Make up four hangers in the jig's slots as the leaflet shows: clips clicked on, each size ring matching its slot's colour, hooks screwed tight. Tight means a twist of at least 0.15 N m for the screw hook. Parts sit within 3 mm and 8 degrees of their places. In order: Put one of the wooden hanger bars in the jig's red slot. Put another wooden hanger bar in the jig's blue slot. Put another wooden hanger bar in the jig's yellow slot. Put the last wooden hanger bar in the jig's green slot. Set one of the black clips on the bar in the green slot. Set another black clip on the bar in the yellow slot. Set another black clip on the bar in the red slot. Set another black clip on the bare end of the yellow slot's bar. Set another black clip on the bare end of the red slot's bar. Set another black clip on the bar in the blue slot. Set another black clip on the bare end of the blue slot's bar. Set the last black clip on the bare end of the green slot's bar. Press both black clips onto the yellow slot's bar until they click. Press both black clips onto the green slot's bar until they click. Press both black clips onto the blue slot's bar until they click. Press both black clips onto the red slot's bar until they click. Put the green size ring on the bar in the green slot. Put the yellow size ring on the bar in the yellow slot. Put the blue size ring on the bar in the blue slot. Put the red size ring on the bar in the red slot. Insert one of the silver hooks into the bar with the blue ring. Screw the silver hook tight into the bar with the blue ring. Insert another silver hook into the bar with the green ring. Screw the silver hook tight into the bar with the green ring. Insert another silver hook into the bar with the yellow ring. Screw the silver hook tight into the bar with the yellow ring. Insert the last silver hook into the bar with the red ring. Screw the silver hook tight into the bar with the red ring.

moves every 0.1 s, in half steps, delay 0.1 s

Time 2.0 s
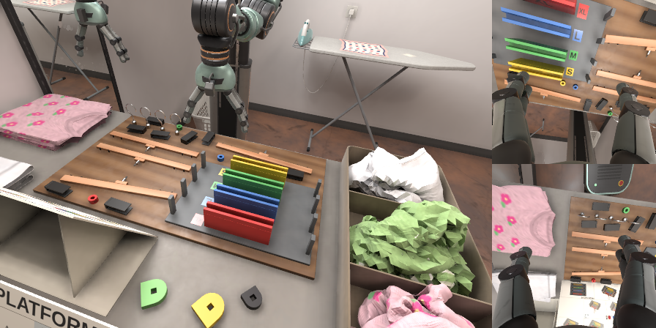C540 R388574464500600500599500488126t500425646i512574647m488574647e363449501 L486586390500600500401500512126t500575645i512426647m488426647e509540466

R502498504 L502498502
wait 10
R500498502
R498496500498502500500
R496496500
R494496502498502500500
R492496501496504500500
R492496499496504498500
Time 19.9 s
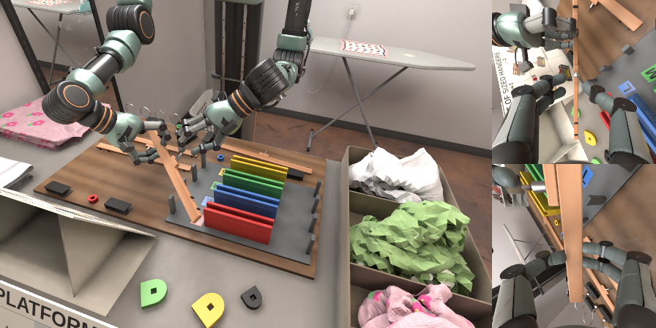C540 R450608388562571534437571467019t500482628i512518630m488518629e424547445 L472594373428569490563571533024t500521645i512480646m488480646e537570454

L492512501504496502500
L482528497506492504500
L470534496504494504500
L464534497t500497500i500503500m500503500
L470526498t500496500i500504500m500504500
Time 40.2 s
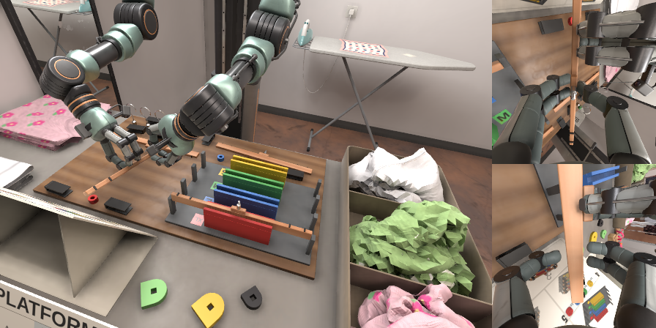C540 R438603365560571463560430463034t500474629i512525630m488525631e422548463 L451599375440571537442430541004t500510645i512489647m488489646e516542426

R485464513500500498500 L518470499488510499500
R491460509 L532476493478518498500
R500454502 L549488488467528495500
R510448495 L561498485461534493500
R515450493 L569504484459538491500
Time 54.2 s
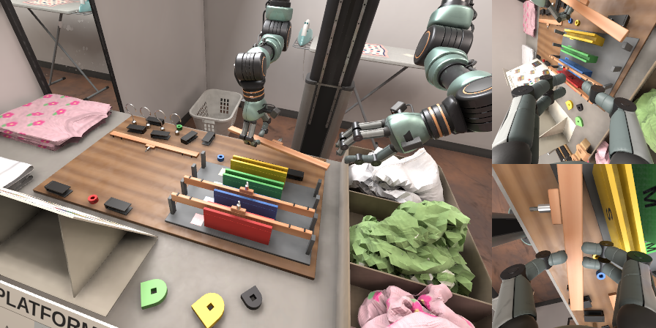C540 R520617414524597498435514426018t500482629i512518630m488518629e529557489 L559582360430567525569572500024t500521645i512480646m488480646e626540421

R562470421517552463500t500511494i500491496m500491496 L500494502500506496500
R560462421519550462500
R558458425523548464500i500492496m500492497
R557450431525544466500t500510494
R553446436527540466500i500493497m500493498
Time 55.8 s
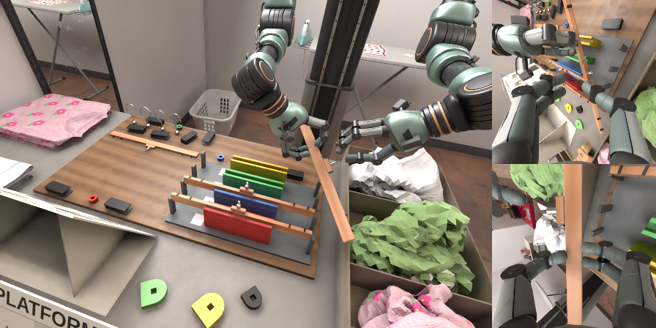C540 R548595379571571498429571502018t500482629i512517630m488517630e525544458 L559581360432568527571571498024t500521645i512480646m488480646e625539420

B495466475
B493454466
B491446460
B490442458
B490441457
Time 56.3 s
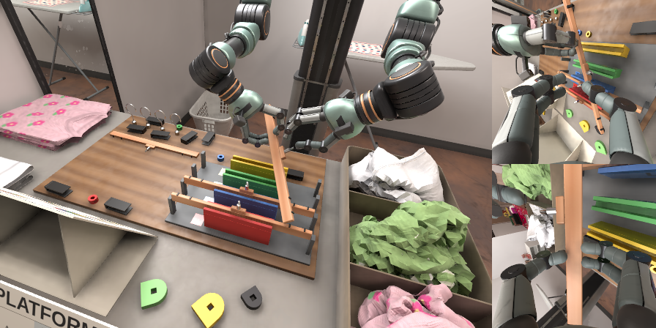C540 R518595393570571491430571509018t500482629i512517630m488517630e503544474 L527581373435568534570571491024t500521645i512480646m488480646e598539426

B491445459
B493454465
L510498497 B494464472
B496475481
B499489492
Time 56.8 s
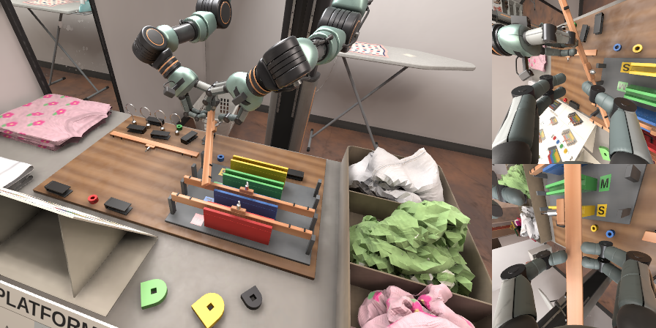C540 R478595419568570481432571519018t500482629i512517630m488517630e475544500 L484581397441569542568570480024t500521645i512480646m488480646e563539439

hold
hold
hold
hold
hold
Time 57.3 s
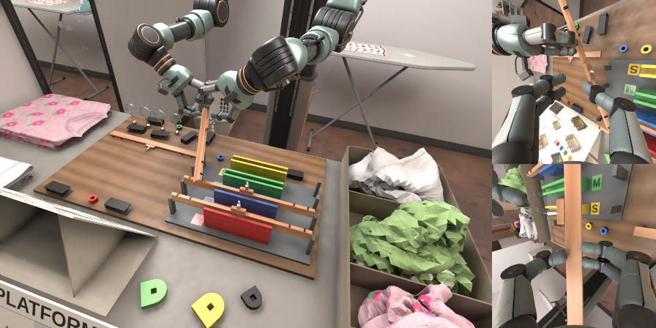C540 R476595420568571480432571520018t500482629i512517630m488517630e473544502 L482581398441568544567571480024t500521645i512480646m488480646e559539440

hold
hold
hold
hold
L506504502506494496500
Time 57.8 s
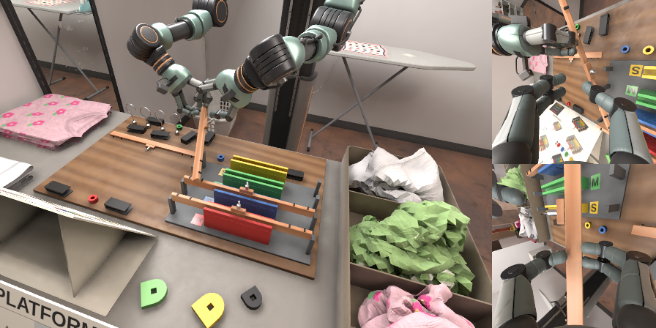C540 R474595421568571480432571520018t500482629i512517630m488517630e473544503 L480581399441568543568571480024t500521645i512480646m488480646e559539441

L506508504513488489500
L506514505519480482500
R500498504 L506520505522474480500
L499528512521478482500
L489532519513486489500
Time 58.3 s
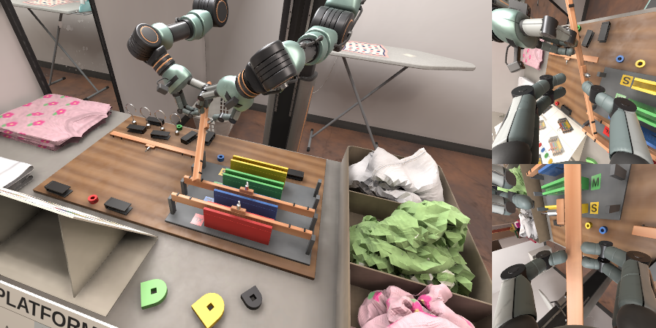C540 R475595421568571480432571520018t500482629i512517630m488517630e473544503 L482585400443569545577564499024t500521645i512480646m488480646e559539440

L482528522505494494500
L480524522t500496500i500504500m500504500
Rt500509495i500494498m500490497 L482518520t500501500i500505500
Rt500507496 L487514519t500501500m500504500
Rt500506497m500486495 L493508515i500505500m500504500
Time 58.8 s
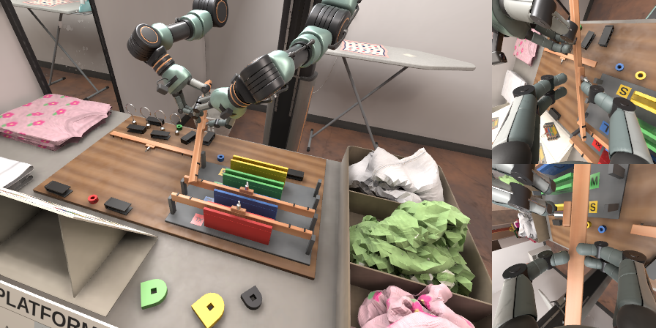C540 R474596421568571480432570520013t500486627i512510627m488522632e472544503 L478593403445570545581559508019t500519645i512483646m488483646e556538441

Rt500504498i500500501m500487496 Lt500502501i500505500m500504500
Ri500501501m500488496 Lt500503501i500505500m500504500
Rt500503498i500502501m500489496 Li500505500m500505500
Rt500502499i500502501 Li500505500m500505500
Rt500502499i500501500m500491497 Lt500502501i500505500m500505500
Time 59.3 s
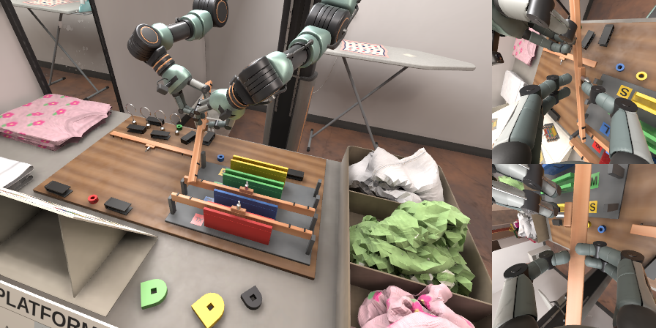C540 R475595421568571480432571520008t500488627i512510628m488515630e473544503 L477594404445570545581559508015t500522645i512490647m488489646e556538442

Rt500496503i500503503m500500502 Li500505500m500505500
Ri500503502m500502502 Lm500505500
Lt500495499i500503499m500503499
Lt500499500i500501500m500501500
Lt500495500m500501500
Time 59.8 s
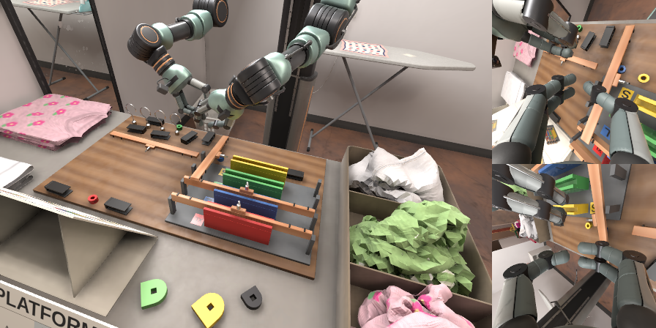C540 R475595421568571480432571520011t500485629i512514630m488513630e473544503 L477594404445570545580559508008t500521645i512496646m488495646e556538442

Lt500496500
hold
Lt500495500
Rt500498500i500502500m500503500 Lt500497500i500492500m500492500
R495506506498500506500t500490500i500511500m500511500 L504490500496504502500t500505500i500484500m500484500
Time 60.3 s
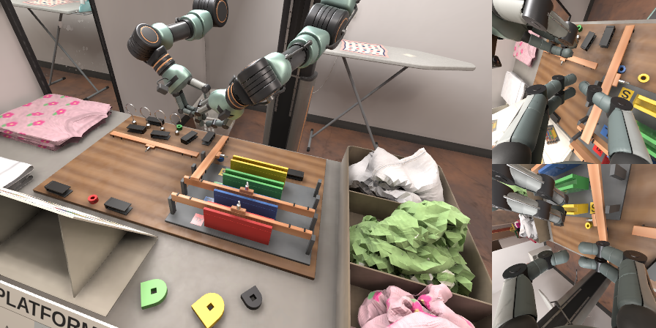C540 R475595421568571480432571520013t500484629i512514630m488514630e473544503 L477594404444570545580559508003t500515645i512495647m488495646e556538442

R485518511499502514500t500488501i500512500m500512500 L506482496493508507500
R467536519498504524500 L509470489487512511500
R452550526497504534500 L513460485483516515500i500496500
R437556537498504544500 L513458485483518517500
R423556544496504552500t500500499 L513460487483518515500
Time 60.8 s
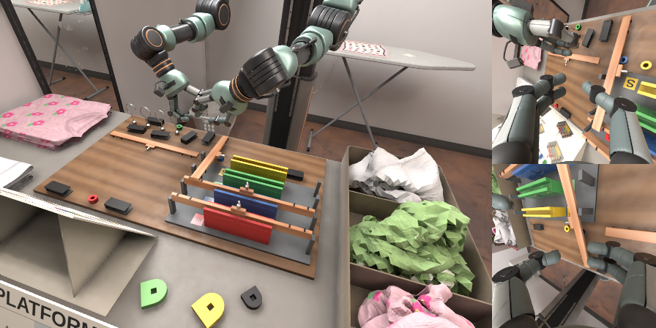C540 R463607426546585477416551521036t500473630i512526630m488526630e475549509 L479586401442569544573567491024t500521645i512480647m488480646e558539441

R418548549497502556500 L509468491487514511500
R414538553499500556500 L508478495491510507500
R424524548500498548500
R437514541499498542500 L502496500498502502500
R456506530501498532500
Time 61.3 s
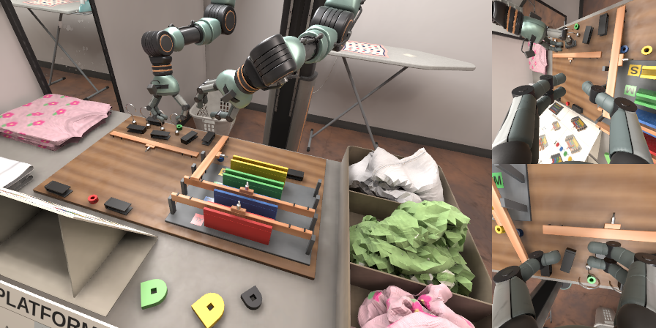C540 R441616438503597475402508520036t500473629i512526630m488526630e480555522 L481581399442569543568571480024t500521645i512480647m488480646e559539440

R472500520502498522500
R487498511
R498498504500500504500
R500498502
hold
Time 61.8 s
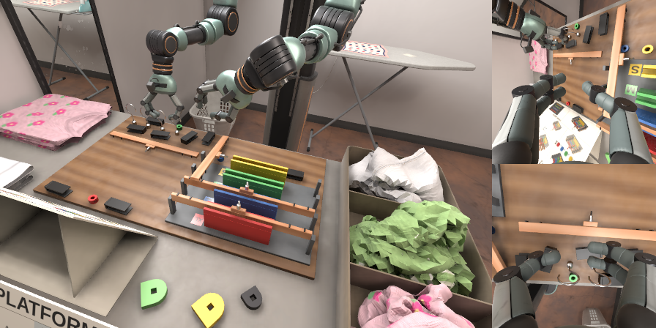C540 R436617441493597475402498519036t500473629i512526630m488526630e481555524 L481581399442569543568571480024t500521645i512480647m488480646e559539440

hold
B499506500
B495517500
B491531500
B489543500
B487551500
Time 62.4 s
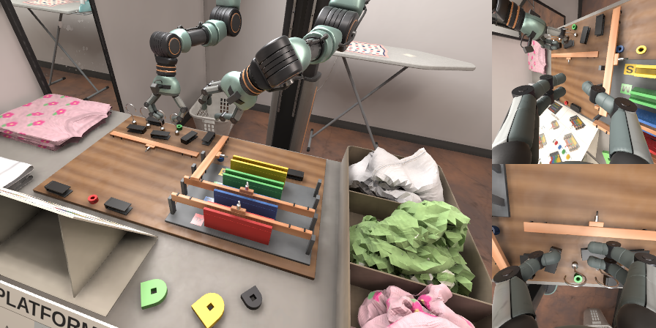C540 R442617440494597475402499519036t500473629i512526630m488526630e489555522 L486582398442569543568570479024t500521645i512480647m488480646e566539438

B485556500
B485557500
B486553500
B488546500
B490536500
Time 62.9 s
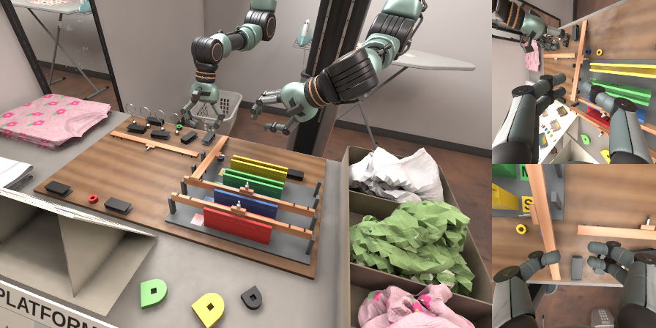C540 R474616430493597476402498519036t500473629i512526630m488526630e518555513 L518581387441568543567571480024t500521645i512480647m488480646e596539429

B493524500
B497511500
hold
hold
hold
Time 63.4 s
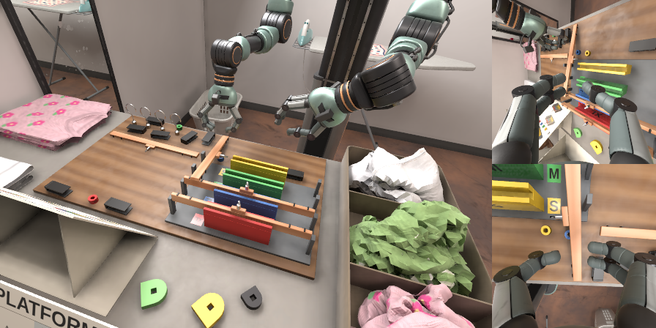C540 R485616426493597476402498519036t500473629i512526630m488526630e529555509 L529581384441568543567571480024t500521645i512480647m488480646e607539426

hold
L510496501
hold
hold
hold
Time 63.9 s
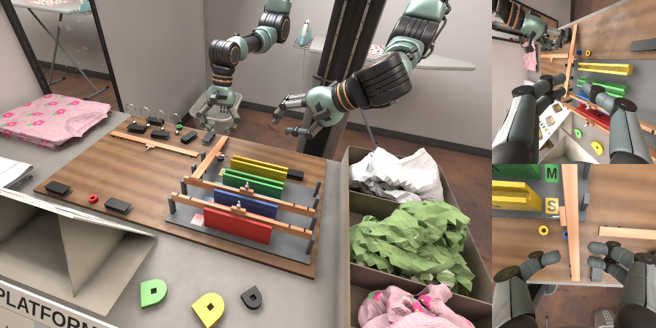C540 R484617427493597475402498519036t500473629i512526630m488526630e529555510 L528581385441569543568571480024t500521645i512480647m488480646e607539426

hold
R498512500
R500524500
R500526500498500500500
R500522500
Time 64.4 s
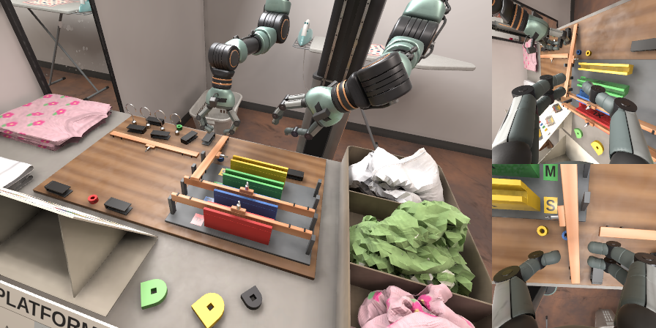C540 R484620426494597476402498519036t500473629i512526630m488526630e529555509 L528581385442569543568571480024t500521645i512480647m488480646e607539426

hold
R500502502
hold
hold
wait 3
R502498500
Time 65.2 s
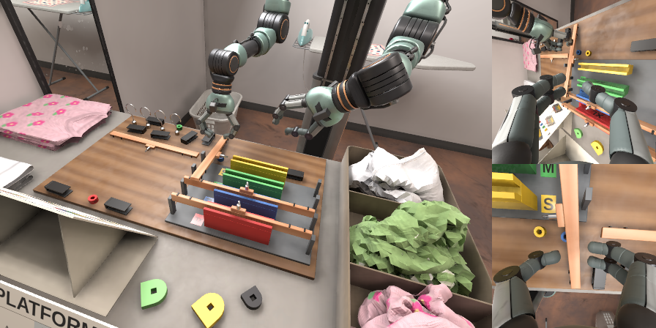C540 R484623426493597475402498519036t500473629i512526630m488526630e528555509 L528581385442569543568571480024t500521645i512480647m488480646e607539426

hold
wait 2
R502508502
R502522502502502502500
R502534502
R502540502500500502500
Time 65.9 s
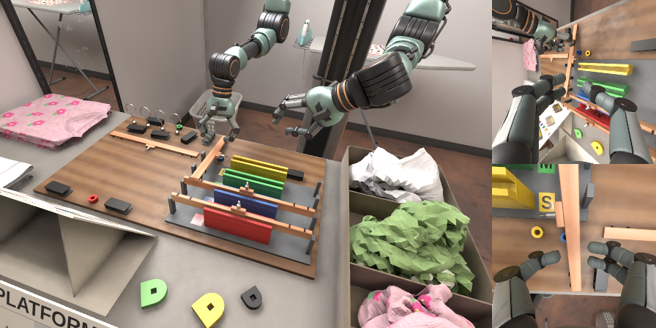C540 R484626426493597476402497520036t500473629i512526630m488526630e528555508 L528581385442569543568571480024t500521645i512480647m488480646e607539426

R502534504500500502500
R502526504
R502518502
R500512502
hold
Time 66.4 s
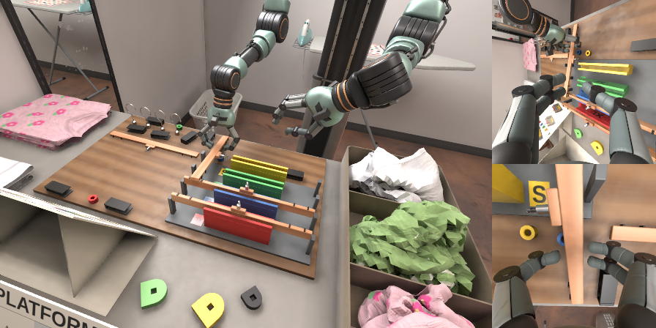C540 R484635426492597476402497520036t500473629i512526630m488526630e527554506 L528581385442569543568571480024t500521645i512480647m488480646e607539426

hold
Rt500504500i500496500m500496500
R502498502t500512500i500488500m500488500
Rt500502500i500499500m500499500
Rt500505498i500496498m500496498
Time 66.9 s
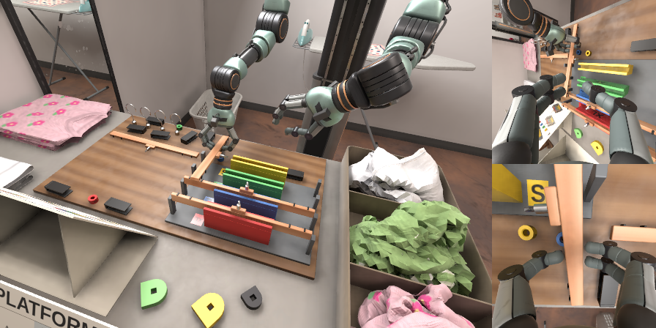C540 R484635426492597476402497520023t500480629i512520631m488520631e527554506 L528581385442569543568571480024t500521645i512480647m488480646e607539426

Rt500497499i500498499m500498499
Rt500504498i500493498m500493498
Rt500508496i500490497m500490497
Rt500512494i500489496m500489496
Ri500491496m500491496
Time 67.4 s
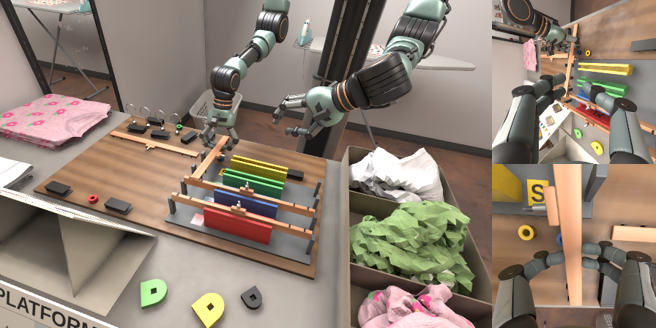C540 R484635426492597476402497520019t500480628i512516629m488516629e527554506 L528581385442569543568571480024t500521645i512480647m488480646e607539426

Rt500513494i500489496m500489496
hold
hold
Rt500512494
R500496502t500511495i500490496m500490496
R500486502t500510495
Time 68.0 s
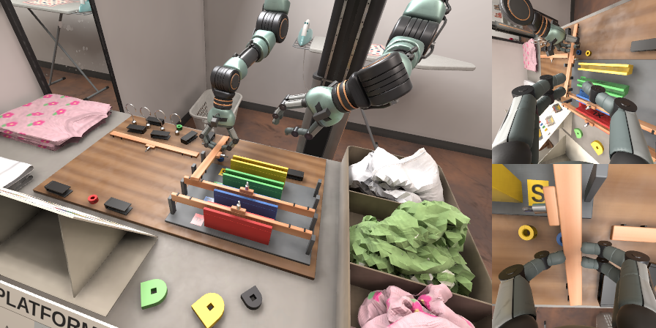C540 R484635426492597476402497520018t500481628i512516630m488516630e527554506 L528581385442569543568571480024t500521645i512480647m488480646e607539426

R502472502i500491496m500491496 L500498504500498500500
R504454500500500498500t500509496
R510442495500500496500m500492496
R523440486499502486500i500492496 L502498502
R540444477500504474500t500508496
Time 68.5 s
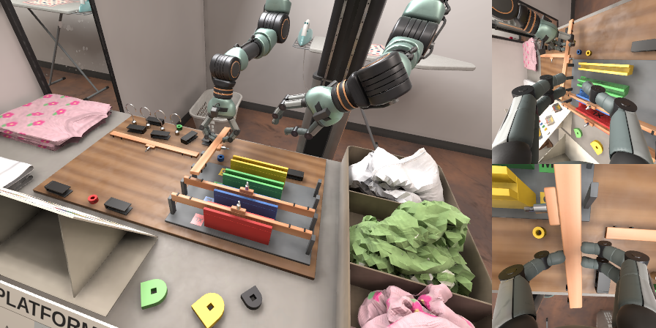C540 R485625425494597476402499520019t500480629i512516631m488516630e528555508 L528581385441569543568571480024t500521645i512480647m488480646e607539426

R559448463501504462500
R577458456500502452500
R583456453500500446500
R583450455501500444500
R577442462502498448500
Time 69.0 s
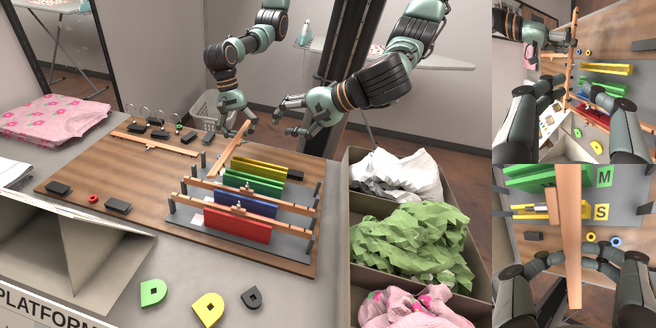C540 R505612414533591476410538522019t500480629i512516631m488516630e525551499 L528581384441569543568571480024t500521645i512480647m488480646e607539426

R568440466500496454500
R556444473501496460500
R541454483502496470500
R527466490500498480500
R518476495501498486500
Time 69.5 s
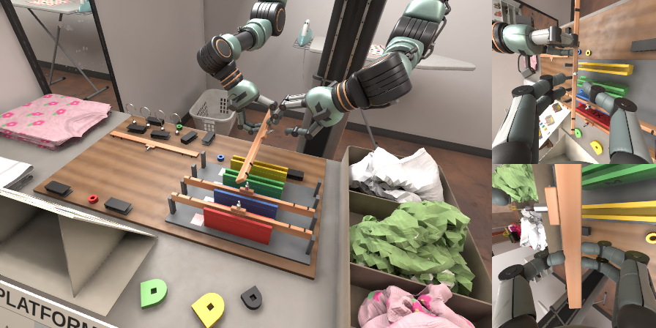C540 R521598406564574479429567521019t500480629i512516631m488516630e521545489 L528581385441569543568571480024t500521645i512480647m488480646e607539426

hold
R502494502
hold
hold
B500499500
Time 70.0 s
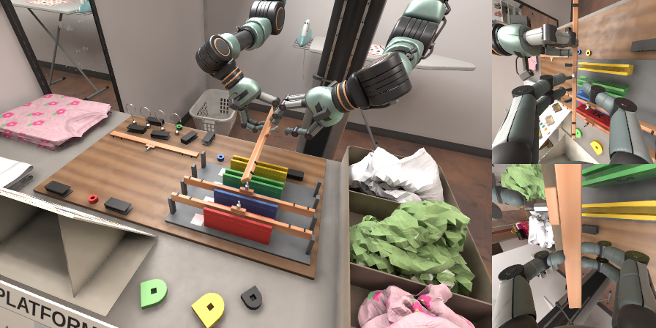C540 R522596406568571480432570521019t500480629i512516631m488516630e520544487 L528581385441569543568571480024t500521645i512480647m488480646e607539426

B502493500
B505481500
B509467500
R489500507498500498500 B512455500
B514447500
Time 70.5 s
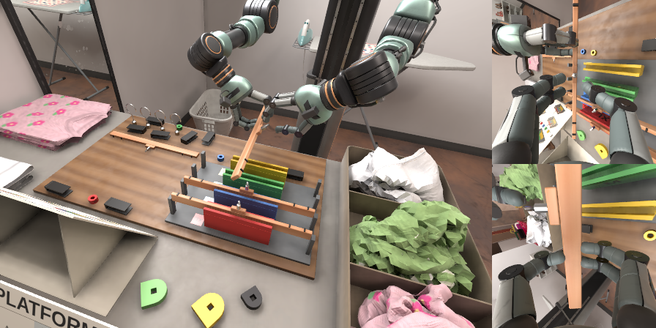C540 R510595409567571480432570521019t500480629i512516631m488516630e507544491 L516581388441568543568571480024t500521645i512480647m488480646e594539430

B515442500
B515443500
B514447500
B512454500
B509464500
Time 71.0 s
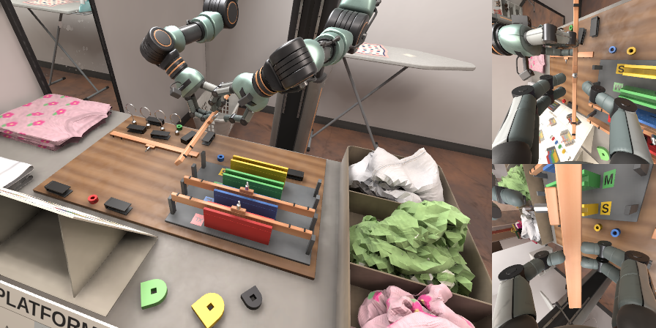C540 R481596418568570480433571520019t500480629i512516631m488516630e483544499 L487581397441569543568570480024t500521645i512480647m488480646e569539438

Ri500491495m500493497 B506477500
B503489500
hold
hold
hold
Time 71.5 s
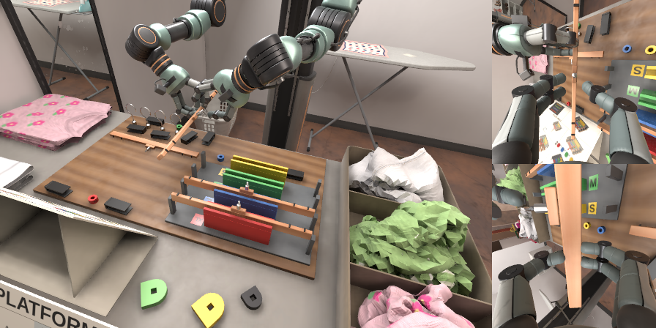C540 R474596421568571480432571520019t500480629i512516630m488516630e472544503 L480581400441569543568571480024t500521645i512480647m488480646e559540441

hold
hold
R496498504 L487508509504498498500
L483520513508498495500
L478530520
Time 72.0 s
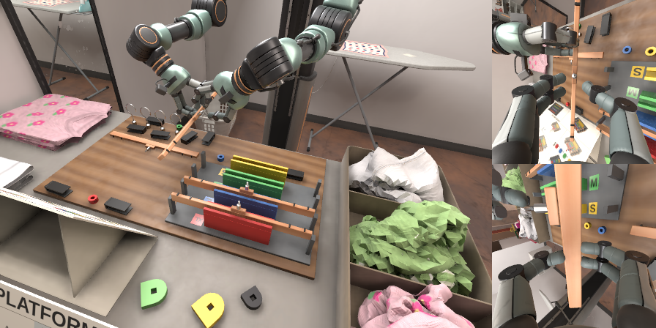C540 R474596421568571480432571520019t500480629i512516630m488516630e472544503 L478583400442568544569570482024t500521645i512480647m488480646e558539441

L474534524t500497500i500504500m500504500
L478526522t500496500i500505500m500505500
L483516517t500496500i500505500
L493506509t500496500i500505500m500505500
Lt500496500i500505500m500505500
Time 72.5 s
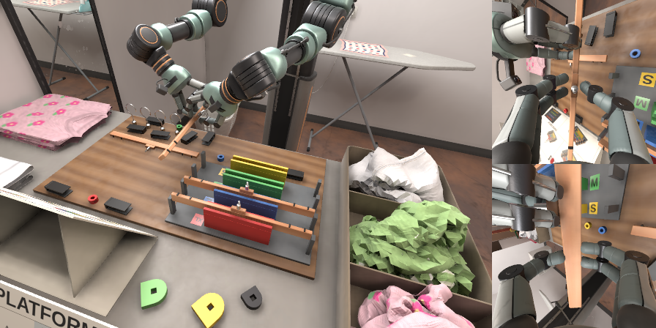C540 R474596421568571480432571520019t500480629i512516630m488516630e472544503 L472590405442568545570570483016t500517645i512485647m488484646e553537442

L502498502t500496500i500505500m500505500
Lt500496500i500505500m500505500
Lt500496500i500506500m500505500
Lt500497499i500504499m500503499
Rt500506498i500493496m500495498 Lt500488494i500510495m500509495
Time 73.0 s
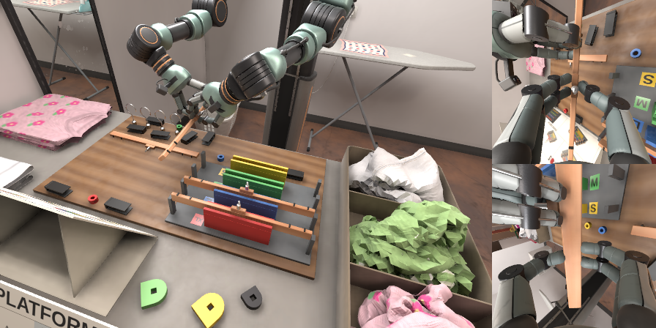C540 R474596421568571480432571521019t500480629i512516630m488516630e472544503 L472590405442568545569570483007t500514646i512490648m488490647e553537442

Rt500502499i500497499m500498499 Lt500479489i500516491m500515492
Rt500499500i500501500m500501500 Lt500477487i500518490m500517491
Rt500498500i500502500m500502500 Lt500477488i500518491m500517492
Rt500497500i500503500m500503500
Rt500496500i500504500m500504500
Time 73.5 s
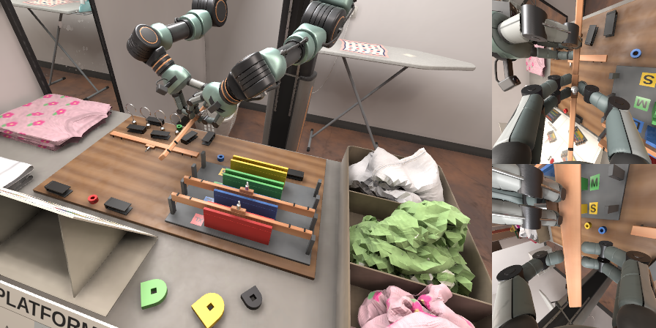C540 R474596421568571480432571520024t500477629i512518631m488518630e472544503 L472591405442568545570570483004t500512645i512491646m488491646e553537442

Rt500495500i500507500m500507500
Rt500497500
Rt500499500
hold
hold
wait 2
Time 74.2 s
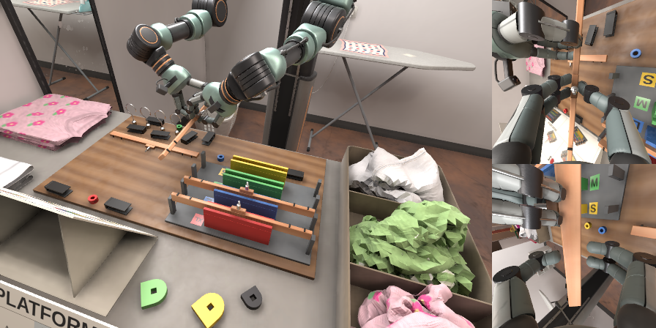C540 R474596421568571480432571520034t500474629i512525631m488525631e472544503 L472591405442568545570570483004t500512645i512491646m488491646e553537442

R496492504
R490486505 L502494502
R483480507 L504482502500498498500
R477472510 L506470500502494496500
R475466510 L516468499505486488500
R473462510 L530474496510476477500
